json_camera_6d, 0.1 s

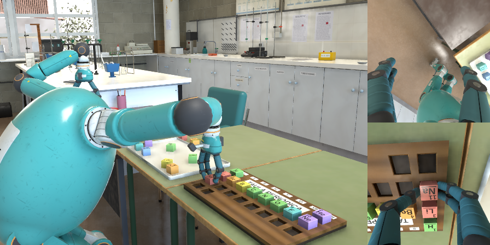R 93 182 1188, 3 97 23, -49 -19 85, 30, tips 0 -23 145, 12 24 146, -12 24 147. L -474 -112 1713, 1 97 23, 97 4 -24, 126, tips 0 75 145, 12 -74 147, -12 -74 147. Base. Camera 1251, -2 -97 -23
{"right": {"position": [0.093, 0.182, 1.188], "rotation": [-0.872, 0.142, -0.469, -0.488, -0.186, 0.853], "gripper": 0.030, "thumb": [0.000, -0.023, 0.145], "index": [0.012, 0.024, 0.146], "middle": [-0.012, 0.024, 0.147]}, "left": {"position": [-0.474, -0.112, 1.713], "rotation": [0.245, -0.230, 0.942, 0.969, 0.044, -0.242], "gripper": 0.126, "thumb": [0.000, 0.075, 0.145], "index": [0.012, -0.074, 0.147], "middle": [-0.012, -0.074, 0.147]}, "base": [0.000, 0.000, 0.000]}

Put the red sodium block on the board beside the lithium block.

{"right": {"position": [0.093, 0.182, 1.188], "rotation": [-0.872, 0.142, -0.468, -0.488, -0.186, 0.853], "gripper": 0.016, "thumb": [0.000, -0.022, 0.145], "index": [0.012, 0.023, 0.146], "middle": [-0.012, 0.024, 0.146]}, "left": {"position": [-0.474, -0.112, 1.713], "rotation": [0.245, -0.230, 0.942, 0.969, 0.044, -0.242], "gripper": 0.126, "thumb": [0.000, 0.075, 0.145], "index": [0.012, -0.074, 0.147], "middle": [-0.012, -0.074, 0.147]}, "base": [0.000, 0.000, 0.000]}
